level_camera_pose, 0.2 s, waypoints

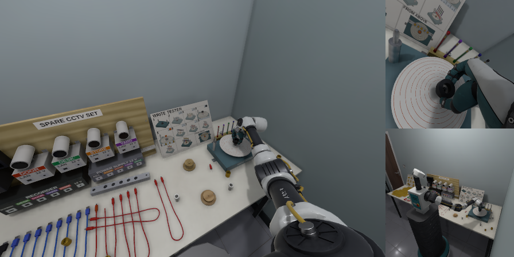R 285 623 665, 0 100 -1, -29 0 96, 36, tips 15 20 124, 23 72 125, 6 71 125, -10 43 56, -22 42 51. Base. Camera 738, 0 62 78, 100 0 0
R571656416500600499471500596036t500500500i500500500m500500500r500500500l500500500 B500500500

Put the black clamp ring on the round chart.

R571659416500600499471500596022t501512498i499493499m500497499l501499501
